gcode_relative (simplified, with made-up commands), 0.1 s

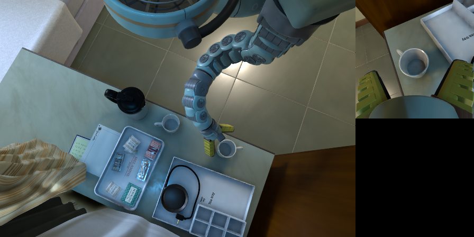R 442 -168 125, 66 36 -66, 48 -88 -1, 87. Camera 468 -370 1074, -19 8 -98, 37 93 0

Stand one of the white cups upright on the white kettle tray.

G91 G1 X7.1 Y4.7 Z-12.3 A0.5 B-0.3 C0.0 S87.0
